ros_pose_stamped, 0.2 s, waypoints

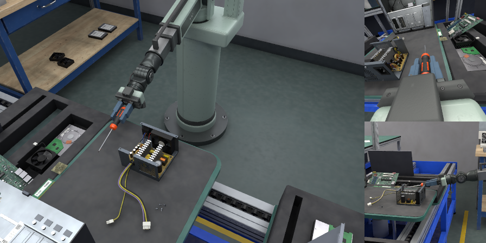R 879 78 87, 97 9 -20, 9 -100 0, 27. Camera 1458 640 855, -62 -32 -72, -46 89 -1
pose: {position: {x: 0.8794, y: 0.0776, z: 0.0868}, orientation: {x: -0.775, y: -0.037, z: -0.630, w: 0.029}}
gripper: {position: 0.0269}

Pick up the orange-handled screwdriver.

pose: {position: {x: 0.8826, y: 0.0781, z: 0.1160}, orientation: {x: -0.821, y: -0.039, z: -0.569, w: 0.026}}
gripper: {position: 0.0003}
